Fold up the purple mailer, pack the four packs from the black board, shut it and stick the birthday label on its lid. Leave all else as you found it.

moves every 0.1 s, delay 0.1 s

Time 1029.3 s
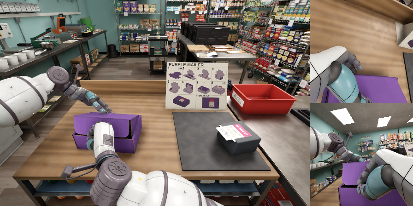C532 R440602359436555554519444581000t520550652i527566654m509554584e574634290 L441605399576548456498434425083t523495653i530390655m506392655e365571294 E500531

R501493510511500500500 Lt498499500
R501497512511500500500 Lm500505500
R501500513511500500500 Lm499504500
R501502515510500500500e505500499
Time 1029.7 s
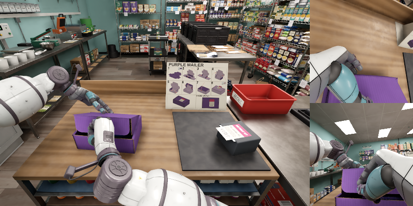C532 R440600363437546562519432571000t520550652i527566655m509553584e575634289 L441604399576547456498433425083t524494653i530390655m506392655e365571294 E500531

R500503513507499500500 L501503498502500501500t495499499m499504499
R500503509 L501504497505500501500m499504499
R499503504 L501505495507501501500t493499500i500501500
R499502501 L501506495509501502500t492498500
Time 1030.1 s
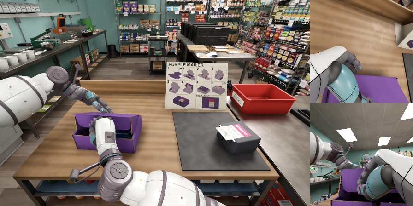C532 R440600365437542565519427566000t520550652i526567655m509553583e576635288 L440604399576549457498437423082t527494653i530390655m506392654e364571293 E500531

R499501499 L502507495510502503500t490498500
R500501499 L503507495509502504500t488497500m500502500
R500500500i500498500 L503508495508502504500t486496500m500501500
Rt501502500 Lt485496499m500499500
